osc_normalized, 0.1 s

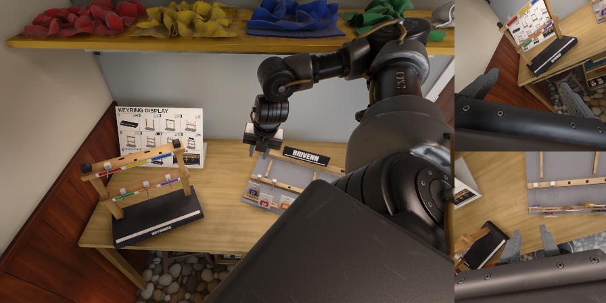R 390 -485 300, 16 -11 -98, -83 -55 -8, 33. L 341 137 268, 75 -59 -30, -59 -40 -70, 110. Base. Head -45 46. Camera 106 -58 827, 49 -49 -72, -71 -71 0

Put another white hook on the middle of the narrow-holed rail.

[-0.018, -0.096, -0.147, -0.021, 0.005, -0.036, 0.40, 0.000, 0.000, 0.000, 0.000, 0.000, 0.000, -1.00, 0.000, 0.000, 0.000, 0.000, 0.000]
